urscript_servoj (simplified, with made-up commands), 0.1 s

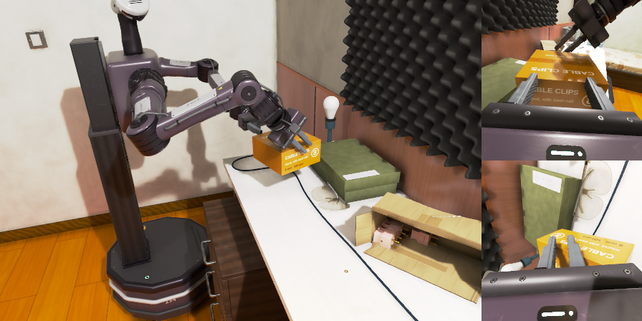R joints -46 76 70 94 -73 4 -21, 484 -566 937, 66 10 -75, -72 -18 -67, 17. L joints 82 -8 -106 79 12 -11 -94, 441 -390 937, 23 -97 -8, -97 -23 0, 75. Torso joints 585. Camera 24 -1442 1388, 25 86 -45, 95 -31 -7
right: servoj([-0.8070, 1.3342, 1.2147, 1.6347, -1.2692, 0.0713, -0.3592])
right: rq_move(216)
left: servoj([1.4388, -0.1415, -1.8485, 1.3763, 0.2133, -0.1896, -1.6408])
left: rq_move(81)
set_torso([0.585])

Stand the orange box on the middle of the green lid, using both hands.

right: servoj([-0.8083, 1.4489, 1.1377, 1.5552, -1.1927, 0.1423, -0.3550])
right: rq_move(217)
left: servoj([1.4328, -0.1618, -1.8345, 1.2985, 0.2104, -0.1586, -1.6301])
